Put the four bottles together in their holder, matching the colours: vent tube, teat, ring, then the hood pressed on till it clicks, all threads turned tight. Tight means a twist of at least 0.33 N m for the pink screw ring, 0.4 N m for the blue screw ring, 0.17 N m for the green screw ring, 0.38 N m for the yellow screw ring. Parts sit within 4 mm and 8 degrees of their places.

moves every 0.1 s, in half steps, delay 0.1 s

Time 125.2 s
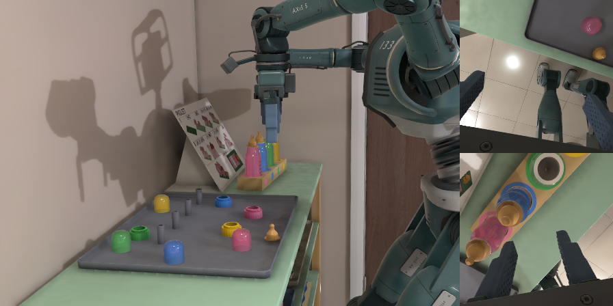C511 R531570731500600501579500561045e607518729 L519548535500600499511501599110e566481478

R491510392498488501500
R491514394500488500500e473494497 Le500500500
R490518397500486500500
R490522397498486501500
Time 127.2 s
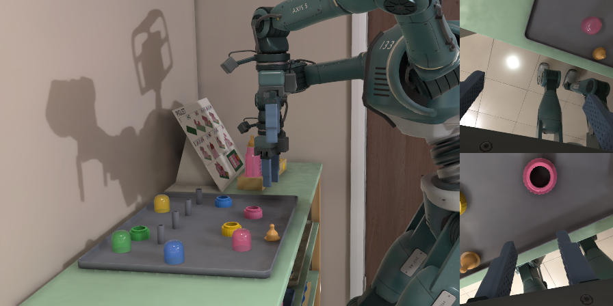C511 R524594617500600500540500592045e545529688 L519548535500600499511501599110e566481478

R492526396500486500500
R491524398498488501500
R493524409498488501500
R495524420499490503500
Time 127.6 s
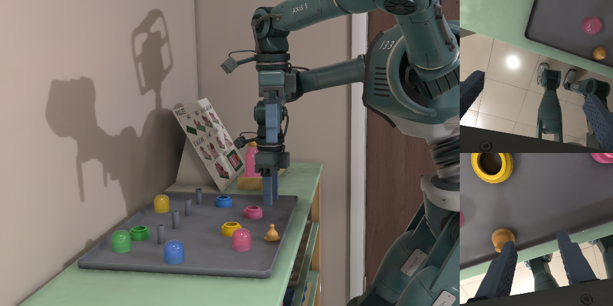C511 R522600594501600500531499595045e538534667 L519548535500600499511501599110e566481478

R496526446499492503500
R498528473500496500500
R499516492
R499504498
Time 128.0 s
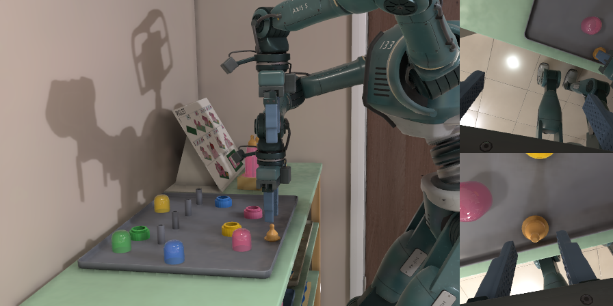C511 R522606582500600500525500597045e537537654 L519548535500600499511501599110e566481478

hold
hold
hold
R500520500
R503542501
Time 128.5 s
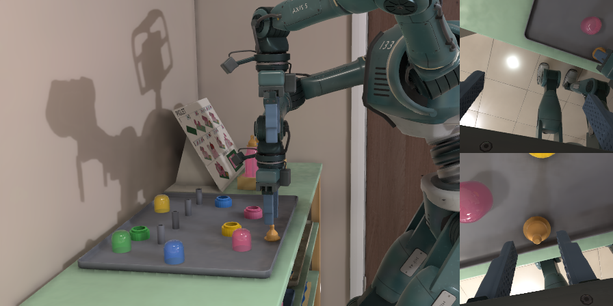C511 R521607582500600500525500597045e538537654 L519548535500600499511501599110e566481478

R503548501
R500538500
R500522500
hold
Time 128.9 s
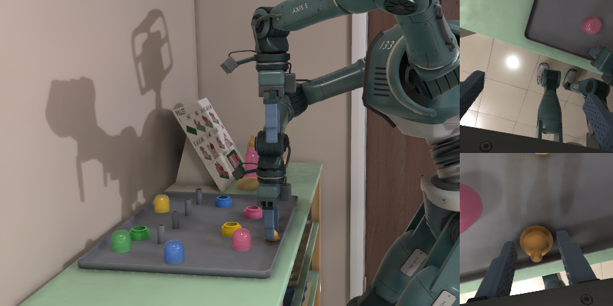C511 R522616582500600500525500597045e539542653 L519548535500600499511501599110e566481478

hold
hold
R500500500500500500478
hold
hold
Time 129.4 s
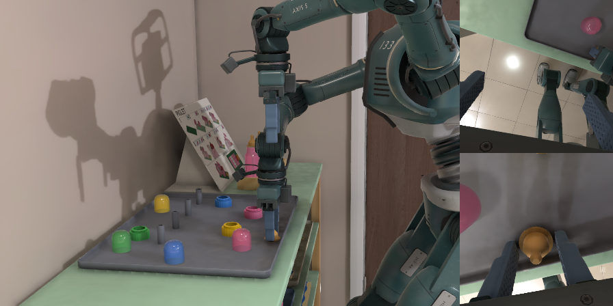C511 R522616582500600500525500597037e539542653 L519548535500600499511501599110e566481478

hold
hold
hold
R500486504500500500496
R500462511
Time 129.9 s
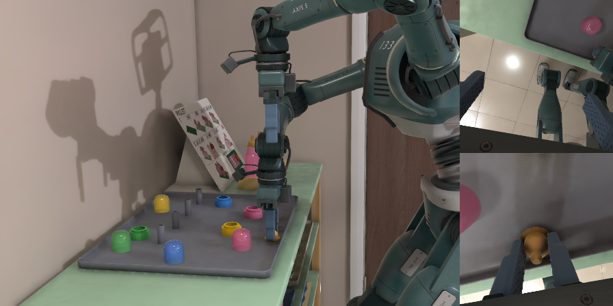C511 R522616582500600500525500597025e539542653 L519548535500600499511501599110e566481478

R502448533500504500500
R502448568500506500500
R503456591500508500500
R506464599500508500500
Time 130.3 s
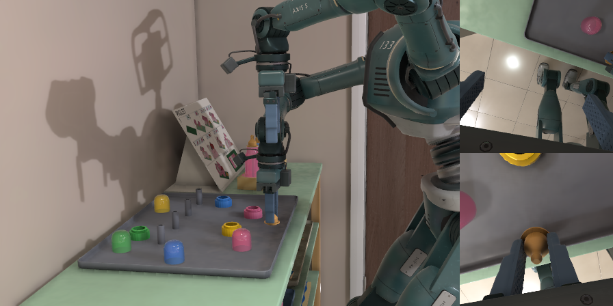C511 R522607590500600500527500596025e538537662 L519548535500600499511501599110e566481478

R505466601500508500500
R505466601500510500500
R505468601501510497500
R505468601501508497500
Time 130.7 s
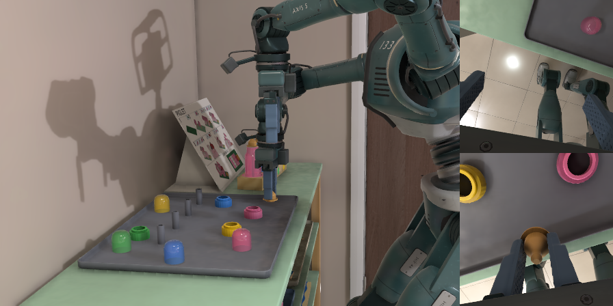C511 R523599612499600499534501594025e543531684 L519548535500600499511501599110e566481478

R505468601502508499500
R505468601500510500500
R503468602500510500500
R505468601502508499500
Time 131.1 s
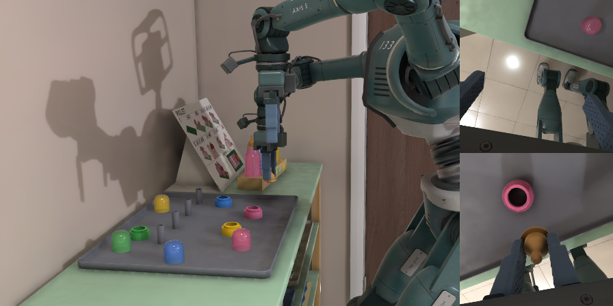C511 R524591634500600499540501591025e555526702 L519548535500600499511501599110e566481478

R505468601502508499500
R505468601500508500500e572478554
R505468601500508500500e572474547
R505466603500510500500
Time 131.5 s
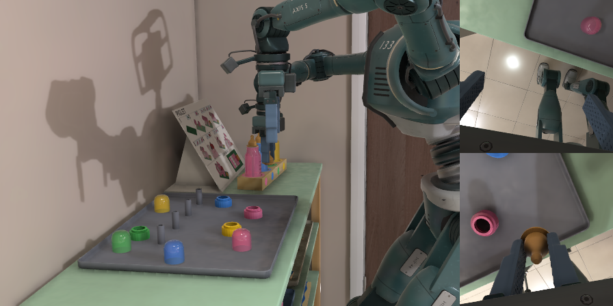C511 R524584657499600500546501589025e570521716 L519548535500600499511501599110e566481478

R505466601502510499500
R505466601502510499500
R505468601500508500500
R505468601500508500500
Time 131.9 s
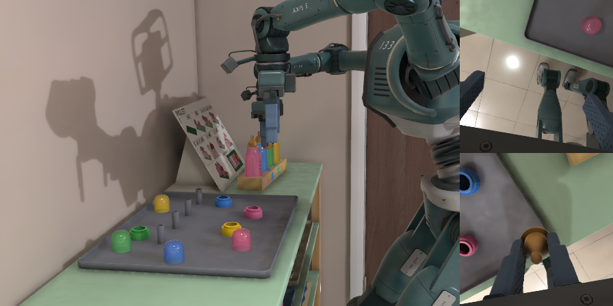C511 R525577679500600500552500585025e585518724 L519548535500600499511501599110e566481478

R505468601502510499500
R503470604502510499500
R503478604500508500500
R505484607500510500500
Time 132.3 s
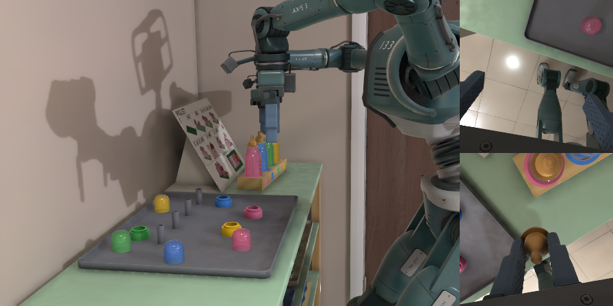C511 R526570701500600500558500582025e596517727 L519548535500600499511501599110e566481478

R506492605502510499500
R506498605502508499500
R504500606502508499500
R505500607500510500500
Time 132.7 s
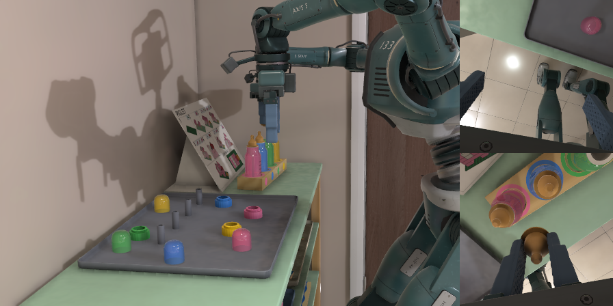C511 R527568724500600500563500578025e602517728 L519548535500600499511501599110e566481478

R505504601500510500500e492496497
R504512593503508501500e486496497
R500518573503506501500e483498496
R501522547
